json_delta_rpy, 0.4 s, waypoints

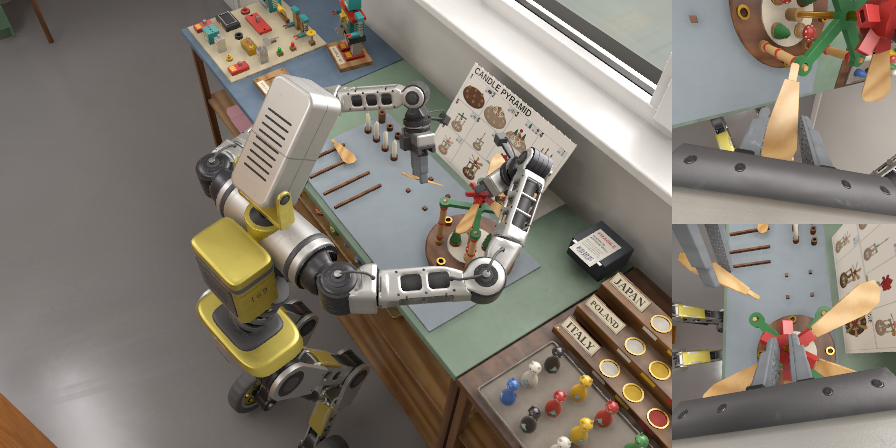R 536 -209 285, 2 58 -82, 100 -4 0, 13. L 461 -68 266, -27 -41 -87, -34 -81 49, 36. Base. Camera -423 -808 1508, 39 49 -78, 75 -66 -4

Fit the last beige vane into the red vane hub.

{"right": {"position": {"x": 0.3, "y": -0.2, "z": -2.6}, "rotation": {"roll": -0.2, "pitch": 0.2, "yaw": 0.0}}, "left": {"position": {"x": 2.6, "y": -48.9, "z": 20.8}, "rotation": {"roll": -5.4, "pitch": 1.4, "yaw": -11.6}, "grip": 0.23}}
